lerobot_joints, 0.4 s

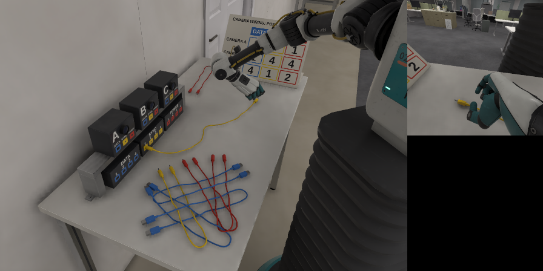R joints -28 70 72 80 -103 -136, 47 -652 60, -42 -31 -85, -60 80 1, 11, tips 18 29 106, 18 65 108, 7 43 74, -10 40 66, -21 39 59. Torso joints 452. Base. Camera 621 358 722, -26 -74 -62, -95 32 1
{"j1.pos": -28.5, "j2.pos": 70.1, "j3.pos": 72.4, "j4.pos": 79.6, "j5.pos": -103.4, "j6.pos": -135.8, "grip.pos": 11, "thumb_x.pos": 17.6, "thumb_y.pos": 28.9, "thumb_z.pos": 106.1, "index_x.pos": 17.7, "index_y.pos": 65.5, "index_z.pos": 107.6, "middle_x.pos": 6.5, "middle_y.pos": 43.4, "middle_z.pos": 74.5, "ring_x.pos": -9.9, "ring_y.pos": 40.3, "ring_z.pos": 66.1, "little_x.pos": -21.2, "little_y.pos": 38.7, "little_z.pos": 59.2, "t1.pos": 452.0, "forward.pos": 0.0, "left.pos": 0.0, "turn_left.pos": 0.0}

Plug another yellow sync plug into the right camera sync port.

{"j1.pos": -25.0, "j2.pos": 66.8, "j3.pos": 69.6, "j4.pos": 75.3, "j5.pos": -105.2, "j6.pos": -137.7, "grip.pos": 11, "thumb_x.pos": 17.6, "thumb_y.pos": 28.7, "thumb_z.pos": 106.1, "index_x.pos": 17.6, "index_y.pos": 65.9, "index_z.pos": 107.6, "middle_x.pos": 6.5, "middle_y.pos": 43.4, "middle_z.pos": 74.6, "ring_x.pos": -10.0, "ring_y.pos": 40.6, "ring_z.pos": 65.5, "little_x.pos": -20.9, "little_y.pos": 38.6, "little_z.pos": 59.2, "t1.pos": 452.0, "forward.pos": 0.0, "left.pos": 0.0, "turn_left.pos": 0.0}
